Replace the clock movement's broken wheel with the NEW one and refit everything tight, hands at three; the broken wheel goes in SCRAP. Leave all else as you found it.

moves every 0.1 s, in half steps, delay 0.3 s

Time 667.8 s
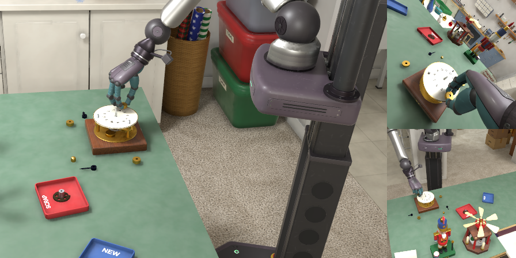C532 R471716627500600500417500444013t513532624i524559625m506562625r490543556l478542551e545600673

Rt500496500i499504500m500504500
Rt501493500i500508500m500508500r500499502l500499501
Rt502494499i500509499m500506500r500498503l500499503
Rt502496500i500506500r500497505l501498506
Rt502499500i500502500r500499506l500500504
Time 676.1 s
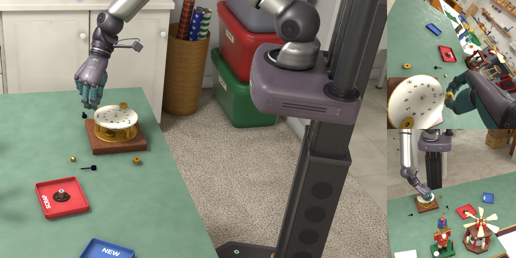C532 R452710612499600500478500402014t515532624i523560625m506561625r490543556l478542551e513592638

hold
hold
hold
R501500499
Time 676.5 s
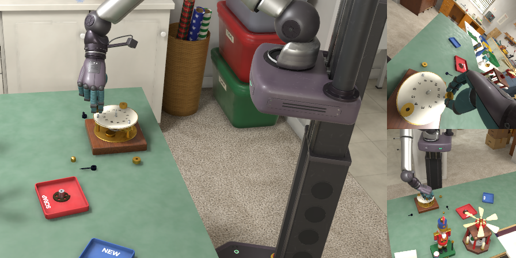C532 R453712611500600500502500400014t515532624i523560625m506561625r490543556l478542551e510596636

hold
R503500497
R503500497
hold
Rt499516494i499494498m500489495
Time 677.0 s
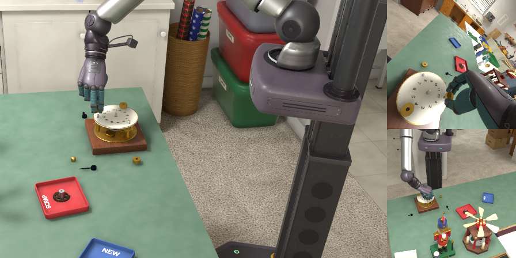C532 R453712611500600500502500400014t515532624i523560625m506561625r490543556l478542551e510596636

hold
hold
hold
hold
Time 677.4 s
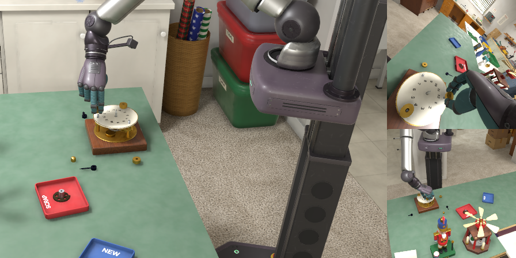C532 R454712611500600500502500400014t515532624i523560625m506561625r490543556l478542551e510596636

hold
hold
hold
R501496501
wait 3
R504504501t501517495
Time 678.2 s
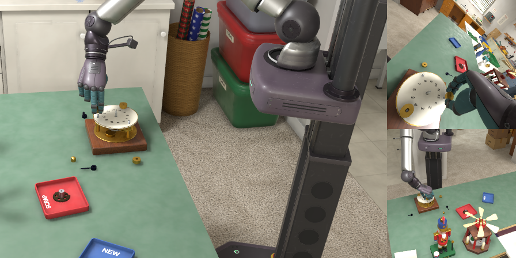C532 R453712611500600500502500400014t514531624i523559625m507561625r490543556l478542551e510596636

R504510501
R506516500
R503516500
R503514500
R503512500
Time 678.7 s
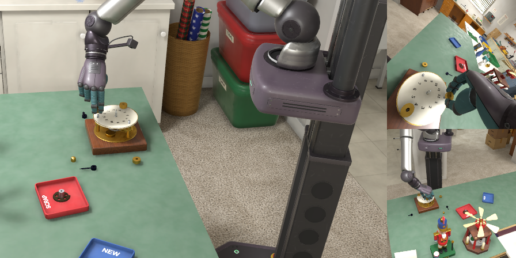C532 R454713611500600500502500400014t514531624i523559625m507561625r490543556l478542551e510597637

R503508500
hold
hold
hold
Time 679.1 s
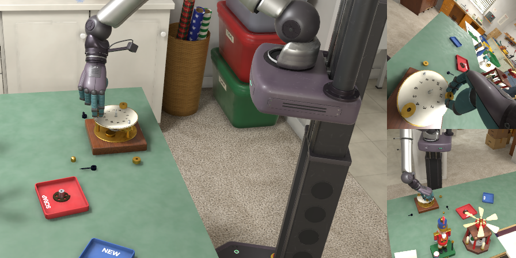C532 R454715611500600500502500400014t514531624i523559625m507561625r490543556l478542551e509599637

R500498500500546500500t502520494i499493498m499487494e513478507
R499498499500592500500t502521493
R499498499500630500500
R500498500500638500500
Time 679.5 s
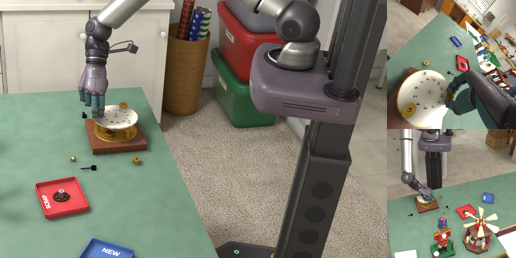C532 R454716611500600500502500400014t515531624i523559625m507561625r490543556l478542551e509599637

R500500500500630500500
R501502501501616499500t500521493
R504502501501610499500e568582627
R503500503501616499500e552606612
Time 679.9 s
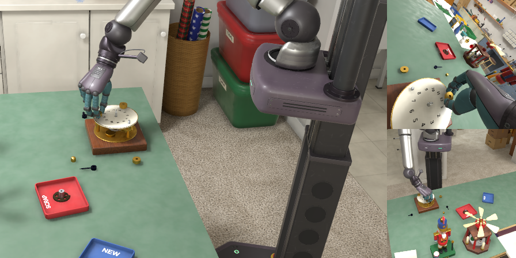C532 R454716611500600500435500424014t516531625i523559625m506560625r490543556l478542551e518591645

R500498503501628501500
R500498503502636504500
R500498503502640504500e447576475
R500498503503640503500
